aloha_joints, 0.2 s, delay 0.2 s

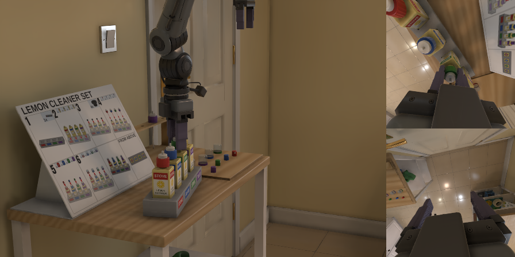R joints -38 111 22 127 -66 3 138, 348 -394 410, 0 0 -100, 0 -100 0, 94. L joints 40 81 -100 104 -32 -19 161, 219 467 137, 0 0 -100, 84 -54 0, 30. Torso joints 760. Base. Camera -477 1834 505, 42 -88 -21, -90 -43 -1
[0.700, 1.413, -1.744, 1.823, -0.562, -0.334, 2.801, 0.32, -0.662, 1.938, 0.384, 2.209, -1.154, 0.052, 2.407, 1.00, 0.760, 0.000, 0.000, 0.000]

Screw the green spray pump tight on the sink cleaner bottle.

[0.798, 1.407, -1.857, 1.821, -0.547, -0.328, 2.319, 0.14, -0.661, 1.937, 0.384, 2.209, -1.155, 0.053, 2.407, 1.00, 0.760, 0.000, 0.000, 0.000]
